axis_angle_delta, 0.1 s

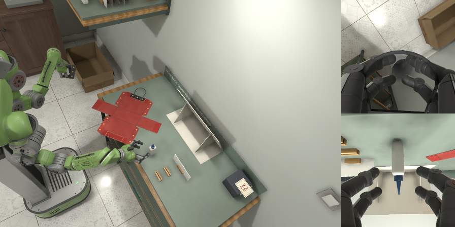R 555 -386 924, 84 0 -55, 0 100 0, 57, tips 18 -36 147, 18 37 147, -18 37 147, -18 -36 147. L 380 468 815, 19 23 -96, 48 82 29, 14, tips 18 19 145, 18 -11 143, -18 -11 141, -18 14 141. Base. Camera 247 -851 2108, 41 42 -81, 84 -52 15

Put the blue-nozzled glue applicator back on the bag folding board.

right position: 2.7 0.2 -2.8; rotation: -0.12 -0.37 -0.92 1.6; gripper: 5.3; thumb: 0.0 0.2 0.0; index: 0.0 -0.2 0.0; middle: 0.0 -0.2 0.0; ring: 0.0 0.2 0.0
left position: 0.0 0.0 0.0; gripper: 1.1; thumb: 0.0 0.0 0.0; index: 0.0 0.2 0.0; middle: 0.0 0.7 -0.3; ring: 0.0 -1.0 -0.3
base: 0.0 0.0 0.0
